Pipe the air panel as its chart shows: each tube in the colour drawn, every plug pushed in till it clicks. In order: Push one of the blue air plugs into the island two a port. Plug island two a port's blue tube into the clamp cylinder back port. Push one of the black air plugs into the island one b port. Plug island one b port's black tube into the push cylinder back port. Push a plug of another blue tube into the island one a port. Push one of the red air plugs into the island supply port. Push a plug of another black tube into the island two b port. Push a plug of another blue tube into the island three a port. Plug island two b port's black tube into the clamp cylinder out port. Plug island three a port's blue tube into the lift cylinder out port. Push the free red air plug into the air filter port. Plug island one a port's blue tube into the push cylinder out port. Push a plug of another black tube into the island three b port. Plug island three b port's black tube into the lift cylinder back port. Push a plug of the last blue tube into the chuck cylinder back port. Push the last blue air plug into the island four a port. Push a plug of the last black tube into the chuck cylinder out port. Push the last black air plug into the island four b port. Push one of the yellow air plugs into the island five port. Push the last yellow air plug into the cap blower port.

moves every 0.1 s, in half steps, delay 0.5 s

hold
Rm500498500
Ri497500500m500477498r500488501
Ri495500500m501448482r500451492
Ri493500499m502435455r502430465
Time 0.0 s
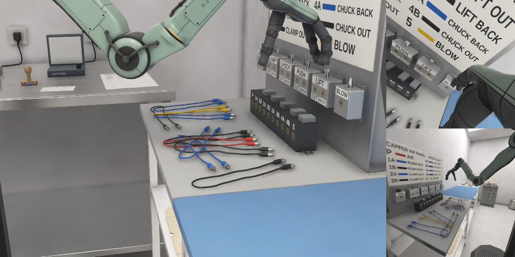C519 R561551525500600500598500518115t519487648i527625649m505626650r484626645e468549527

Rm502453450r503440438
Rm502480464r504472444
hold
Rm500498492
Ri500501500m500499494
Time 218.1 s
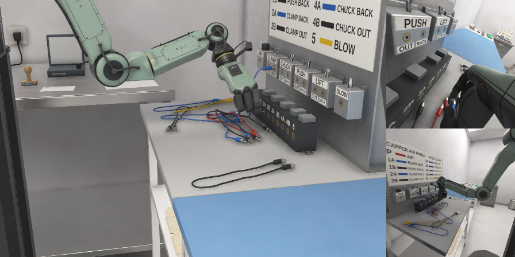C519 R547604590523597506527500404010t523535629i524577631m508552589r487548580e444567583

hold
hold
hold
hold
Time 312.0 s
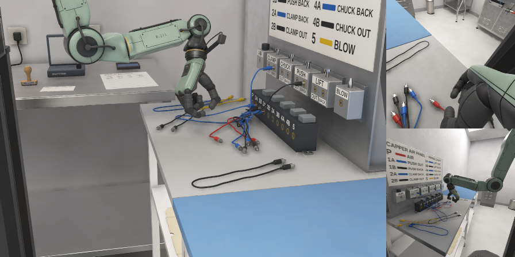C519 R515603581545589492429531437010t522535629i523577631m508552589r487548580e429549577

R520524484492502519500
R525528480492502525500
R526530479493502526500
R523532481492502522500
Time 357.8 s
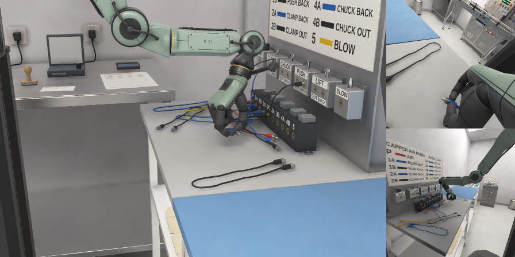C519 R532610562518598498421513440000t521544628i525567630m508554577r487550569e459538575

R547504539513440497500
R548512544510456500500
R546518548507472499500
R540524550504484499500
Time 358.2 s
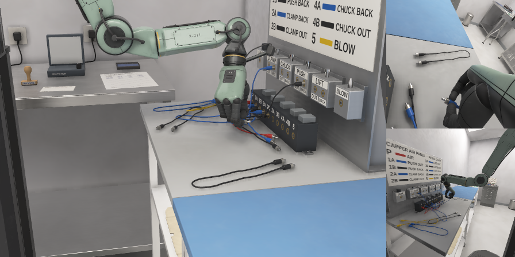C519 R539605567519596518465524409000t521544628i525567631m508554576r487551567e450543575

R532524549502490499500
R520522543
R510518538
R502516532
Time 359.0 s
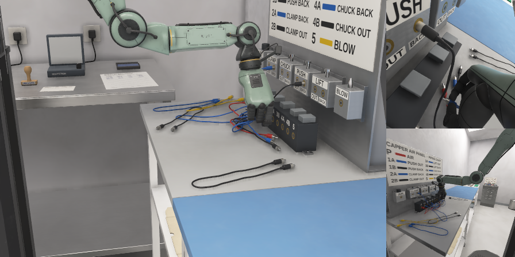C519 R555611588505593536515534407000t521544628i525567631m508554576r487551567e459538579

hold
R500500500
R503498503
R507496505500502500500
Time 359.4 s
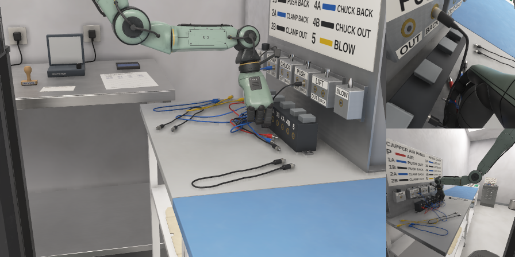C519 R555613593506593536515534407000t522544628i525567630m508554576r487551567e461537581

R509498505
R509498505498502501500
R511498504
R510498502
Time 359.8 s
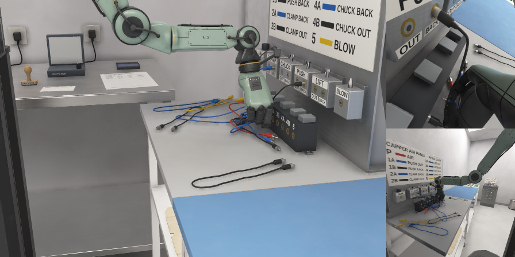C519 R555613593506593536515535407000t521544628i525567631m508554576r487551567e461537581

R508500501
R508498501
hold
hold
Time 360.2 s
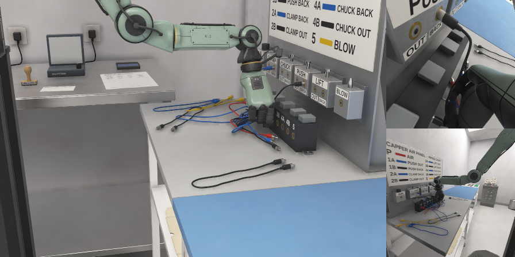C519 R557613594506593535514534407000t521544628i525567631m508554575r487551567e463535582

hold
hold
hold
hold
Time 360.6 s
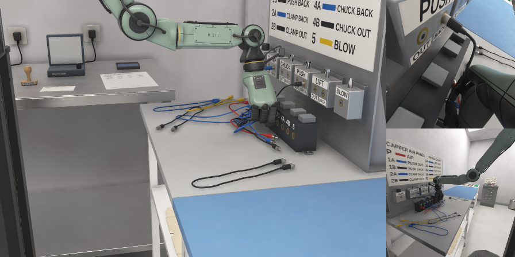C519 R559613594506594535513534407000t520544628i525567631m508554575r487551567e465534582

hold
hold
hold
hold
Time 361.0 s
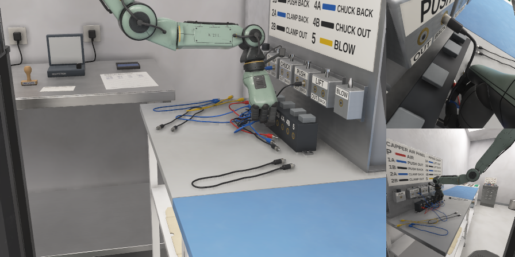C519 R559613594506594535513534407000t520544628i525567631m508554575r487551567e465534582

hold
hold
hold
hold
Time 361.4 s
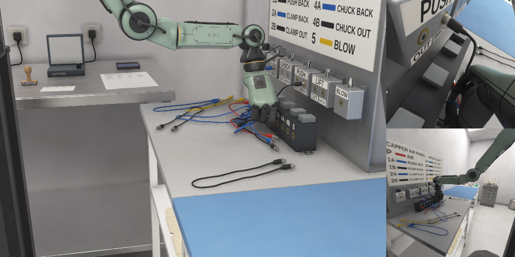C519 R559613594506594535513534407000t520544628i525567631m508554575r487551567e465534582

R505498503
hold
R508498504
R514498504
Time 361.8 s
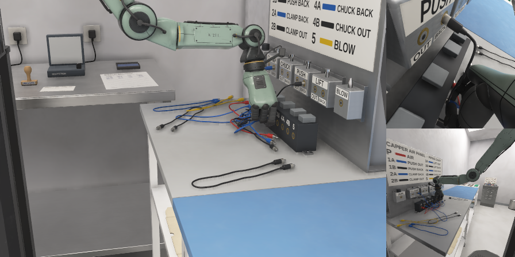C519 R559613594506594535513534407000t520544628i525567631m508554575r487551567e465534582

R517498505
R519498505
R521498506
R525496508
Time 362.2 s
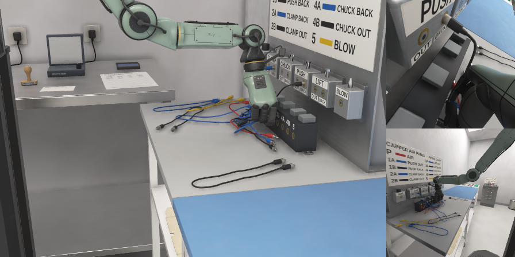C519 R559613594506594535513534407000t520544628i525568631m508554575r487551567e465534582

R528496509
R532496511
hold
hold
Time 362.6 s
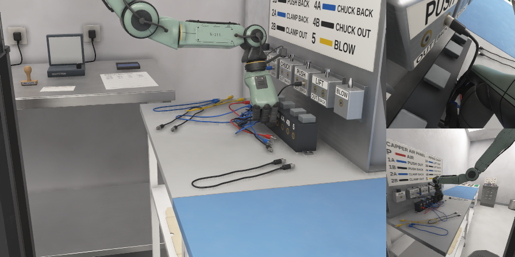C519 R560613594505594535513534407000t518545627i525568631m508554575r487551567e467533583

hold
hold
R527496514
R527496517
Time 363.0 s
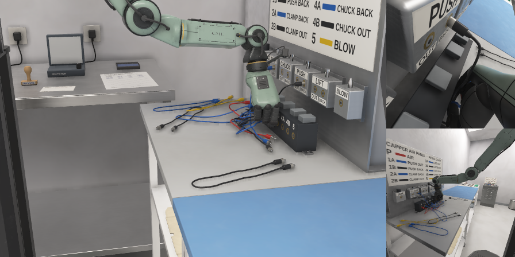C519 R561613594505594535513534407000t515545627i525567631m508554575r487551567e469531583

R528496516
R531494516i505478486
R532494518
R534494516
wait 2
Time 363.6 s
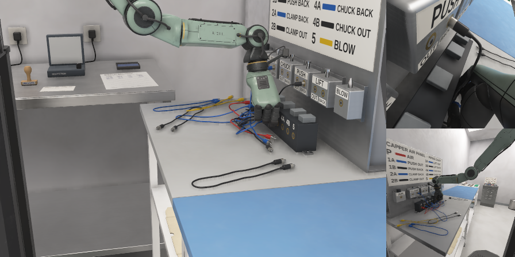C519 R561613594505594535512534407000t515546627i524568631m508554575r487551567e469531583

hold
hold
hold
hold
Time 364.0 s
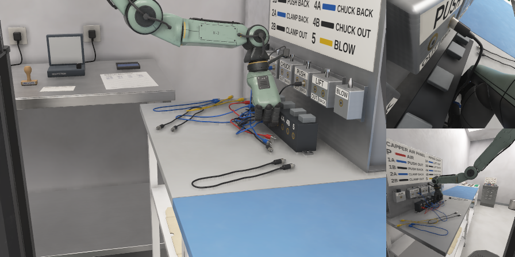C519 R561613594505594535512534407000t514546627i524568631m508554575r487551567e470530584

hold
R516496513
R507496512t512520489
R507496512t510514493i504484490m500500503r500499503
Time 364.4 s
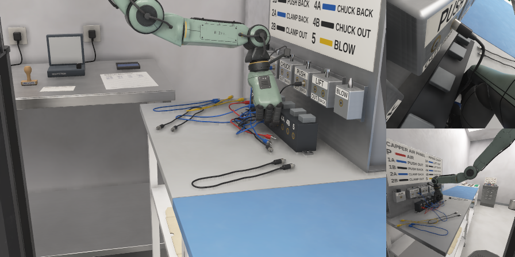C519 R562613595505594535512534407000t513546626i524568631m508554575r487551567e471530584

R509496511t507502498i501497496m500499507r500497507
Rt505493501i499507499m500499512r500499509
Rt505491502i499508500m500499510r500500508
Rt505490502i499507500r500500506
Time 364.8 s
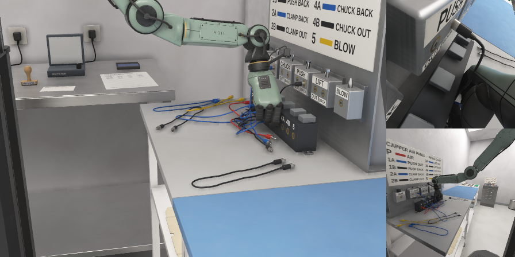C519 R562613595506594535512534407000t513546627i524568631m508554575r487551567e470531584

Rt507492502m500500503
Rt508494502
Rt507495503i500501501
Rt507496502i500499500
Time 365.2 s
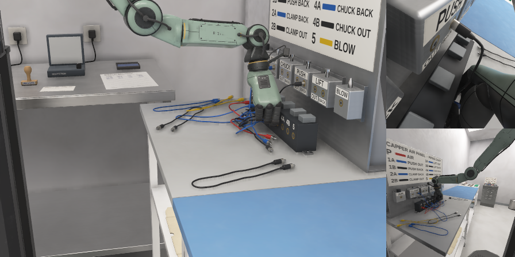C519 R562613595506593535513534407000t518545626i524571630m508552582r487549574e469531584

Ri500498500
hold
Rt506497502
Rt507497502
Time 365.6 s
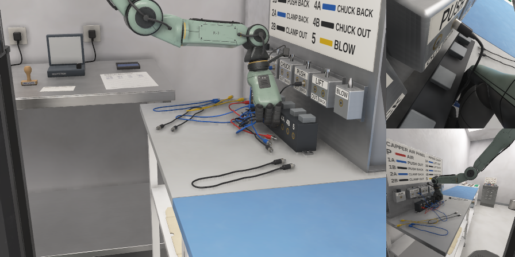C519 R562613596506593535513534407009t520537628i523578630m508552589r487549580e469531584

R503498503
R497500503500502500500t507497502
R490500500
R486502498t503498501
R482502497t501499501
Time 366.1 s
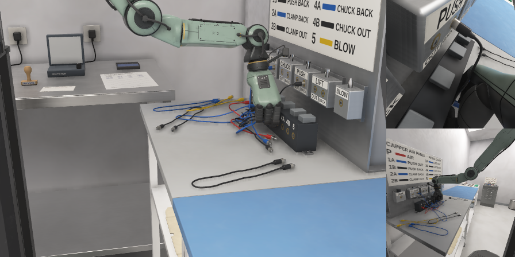C519 R562613595506593535514534407009t521536628i523576630m508552589r487549580e469531583

R479504496t499500500
R481502495498502501500t498501500
R483502495t497501500
R492502499t496501499
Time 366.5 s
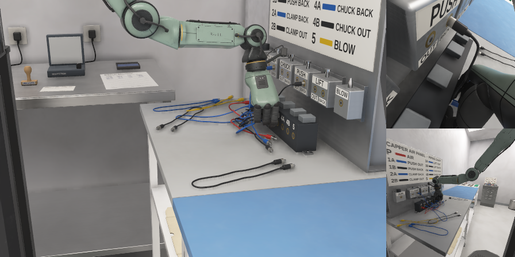C519 R560613595506593535513534407010t526535629i523576630m508552589r487549580e466533583

Rt497502499
hold
hold
hold
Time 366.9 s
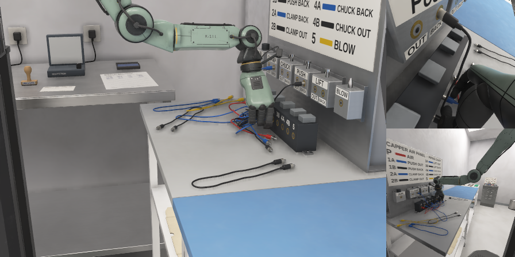C519 R556613594506594535512534407010t527535630i523576630m508552589r487549580e462536582

hold
R502498496
R505496493
hold
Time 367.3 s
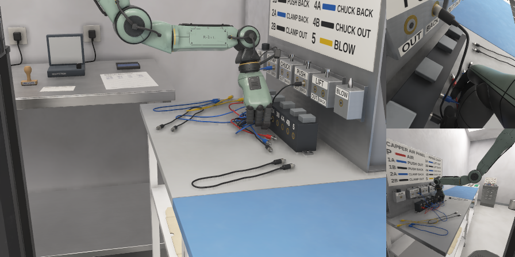C519 R555614594506594535512534407008t523537629i523576630m508552589r487549580e461536582

R502500499
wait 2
Ri500498500
Rt500503500i501495500
hold
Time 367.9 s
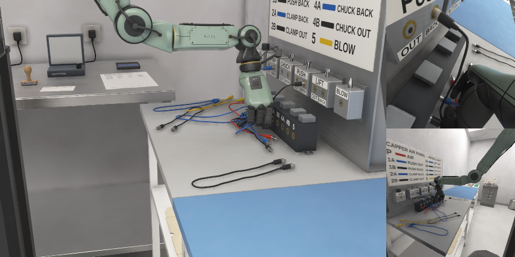C519 R556613593506594535512534407008t523537629i523576630m508552589r487549580e462536582

Rt499503500i500495500
Ri500495500
Rt499503500i500495500
Rt500503500i500498500
Rt500501500i500501500
